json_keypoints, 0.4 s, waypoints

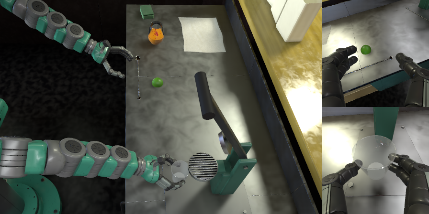R 925 -103 962, 87 8 -49, 9 -100 0, 51, tips 0 -35 145, 12 34 146, -12 33 147. L 705 344 1038, 87 -15 -48, -26 -95 -18, 78, tips 0 51 146, 12 -45 147, -12 -45 147. Camera 818 -505 1885, 4 60 -80, 100 1 5
{"right": {"points": [820.5, -112.6, 1020.8, 921.3, -67.3, 962.1, 928.0, -138.0, 962.0], "thumb": [0.0, -35.0, 145.5], "index": [11.5, 33.6, 146.3], "middle": [-11.5, 32.6, 146.6]}, "left": {"points": [600.5, 362.0, 1094.9, 691.7, 297.5, 1029.1, 717.4, 390.5, 1046.6], "thumb": [0.0, 50.7, 146.0], "index": [11.5, -44.5, 146.9], "middle": [-11.5, -44.5, 146.9]}}

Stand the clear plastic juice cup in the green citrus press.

{"right": {"points": [866.6, -138.0, 1014.8, 968.7, -100.6, 956.5, 973.7, -157.7, 956.8], "thumb": [0.0, -26.2, 144.2], "index": [11.5, 25.8, 145.3], "middle": [-11.5, 26.8, 145.9]}, "left": {"points": [680.0, 350.3, 1052.2, 783.4, 314.8, 985.1, 783.1, 404.2, 998.3], "thumb": [0.0, 45.3, 145.8], "index": [11.5, -43.8, 146.8], "middle": [-11.5, -43.8, 146.8]}}
